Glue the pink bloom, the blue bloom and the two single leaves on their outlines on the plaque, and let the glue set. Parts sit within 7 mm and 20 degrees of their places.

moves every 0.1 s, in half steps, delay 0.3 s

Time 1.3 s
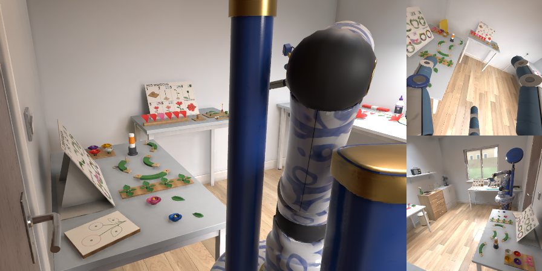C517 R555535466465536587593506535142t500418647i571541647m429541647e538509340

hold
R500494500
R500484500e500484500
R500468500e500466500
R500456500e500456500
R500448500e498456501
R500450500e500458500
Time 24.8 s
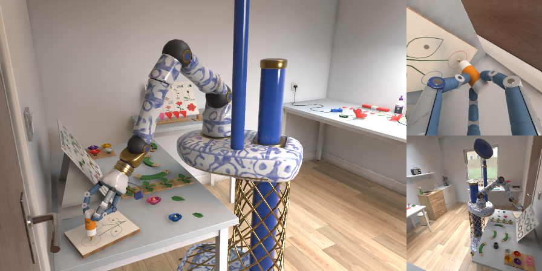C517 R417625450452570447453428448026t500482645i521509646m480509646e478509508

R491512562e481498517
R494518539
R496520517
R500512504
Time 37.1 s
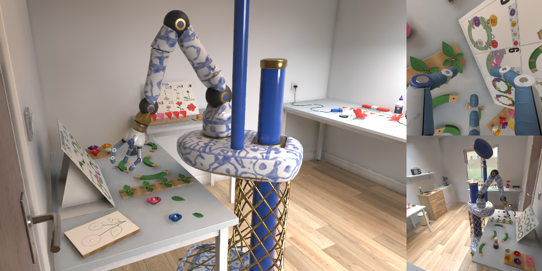C517 R424620527462592489417471547069t500457646i537521646m463521647e477486542

R577530429512498465500
R575528435510498468500
R561524449507498475500
R544518465505500485500e493516479
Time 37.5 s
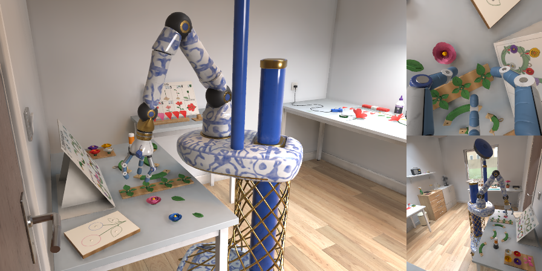C517 R442626511487599495411490544069t500457646i537521646m463521647e479490531

R523508482503500492500
hold
hold
hold
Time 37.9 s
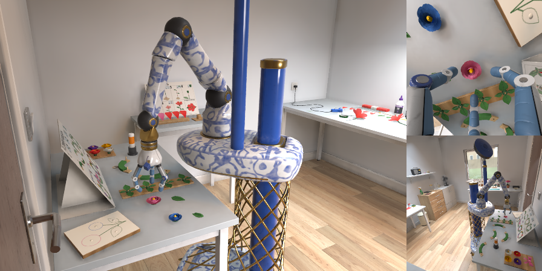C517 R452630503500600501410500543069t500457646i537521646m463521647e478493525

hold
R502516504
R503534507
R504548509
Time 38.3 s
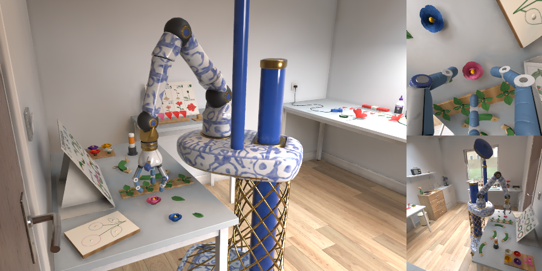C517 R452631503500600500410500543069t500457646i537521646m463521647e478493525

R504554509
R503544507
R500528504
R499518503
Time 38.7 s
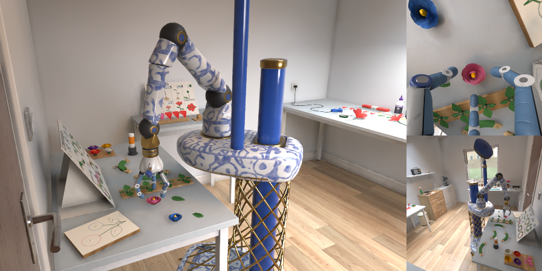C517 R453640505500600501410500543069t500457646i537521646m463521647e473500522

R500516500
hold
hold
hold
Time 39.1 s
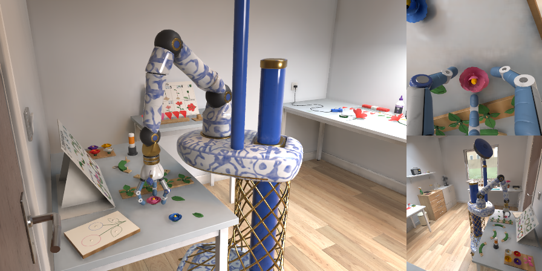C517 R453645506500600500410500543069t500457646i537521646m463521647e470504520

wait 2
Rt500505500i496498500m504498500
Rt500510500
Rt500505500i496498500m504497500
Rt500505500i496497500m504497500
Ri496497500m504497500
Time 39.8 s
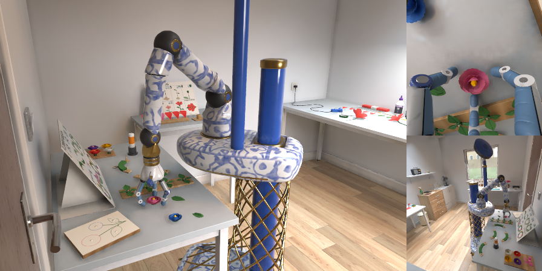C517 R453646506500600500410500543062t500462646i534520646m465520647e470504520

Rt500500501i499499500m501500500
Rt500501500i499499500m502499500
Ri498499500m502499500
Ri499499500
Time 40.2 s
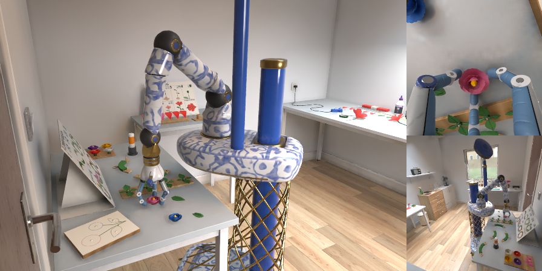C517 R453646506500600500410500543052t500467647i530517646m470517647e470504520

Rt500502500i499500500
Rt500501500i499500500
Rt500499500
Rt500499500
R500496500
R500490500
